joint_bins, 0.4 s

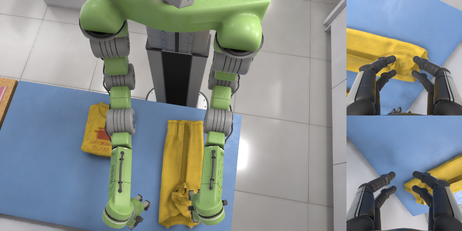R joints -12 21 53 35 55 -133 -91, 611 -53 913, 3 12 -99, -90 43 2, 36, tips 18 -26 147, 18 26 146, -18 26 146, -18 -26 146. L joints -1 0 74 37 62 -144 -104, 552 169 912, 0 -9 -100, 96 28 -3, 36, tips 19 26 146, 18 -26 147, -18 -26 147, -18 26 147. Torso joints 683. Base. Camera 536 83 2000, -30 -5 -95, -15 99 -1

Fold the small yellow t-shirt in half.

113 157 93 124 117 144 80 73 128 128 128 128 128 128 128 128 128 128 128 128 131 163 89 124 118 143 92 72 128 128 128 128 128 128 128 128 128 128 128 128 128 128 128 128
